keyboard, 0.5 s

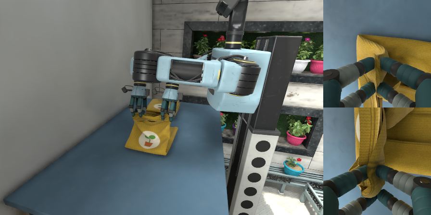R 34 327 711, -12 94 -33, 24 35 91, 0, tips 18 -11 129, 19 5 127, -19 7 129, -19 -7 128. L -105 328 752, -5 94 -34, 27 34 90, 2, tips 19 9 128, 19 -9 129, -19 -8 129, -19 7 128. Base. Camera 459, 1 36 93, 100 -2 0

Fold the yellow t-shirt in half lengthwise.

R> d9 f28 w29 k3 j1 x1 index 0 -1 -1 L> d9 f29 w29 k3 x2
